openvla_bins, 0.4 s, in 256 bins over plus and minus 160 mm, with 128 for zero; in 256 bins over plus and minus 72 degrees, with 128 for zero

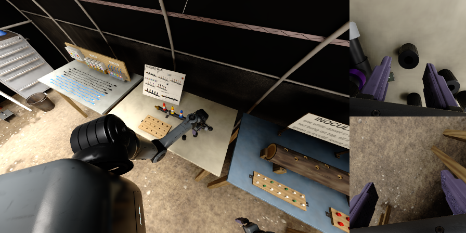R 342 572 569, 0 58 82, -29 -78 55, 94. L 173 115 924, -1 58 82, -75 54 -39, 48. Base. Head 73 55. Camera 1719, 0 -58 -82

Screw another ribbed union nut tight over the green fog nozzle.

128 128 128 128 128 128 255 128 131 130 128 120 116 132 128 128 128 128 128
